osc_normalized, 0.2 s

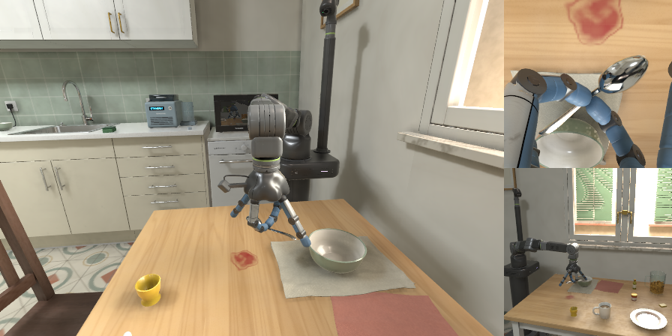R 643 -246 91, 0 0 -100, -72 69 0, 0, tips 0 -7 133, 104 0 138, 0 8 133, -103 0 139. Camera 1134 -324 401, -95 9 -30, 10 99 -2

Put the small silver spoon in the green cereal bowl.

[0.062, 0.241, 0.006, 0.000, 0.000, 0.000, 0.99, 0.000, 0.000, 0.000, 0.000, 0.000, 0.000, 0.000, 0.000, 0.000, 0.000, 0.000, 0.000]
